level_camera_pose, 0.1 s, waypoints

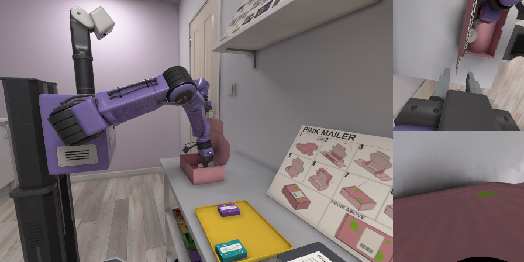R 61 337 859, 20 98 6, 32 -1 -95, 57. L 36 131 1052, 4 99 -13, -95 0 -33, 35. Base. Camera 362, 0 16 99, 100 0 0
R515584465520598506532499405057 L509533513504599487405500467035 B500500500

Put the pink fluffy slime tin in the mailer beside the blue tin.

R515586465520598507532500405071 L509533513504599487406500467035
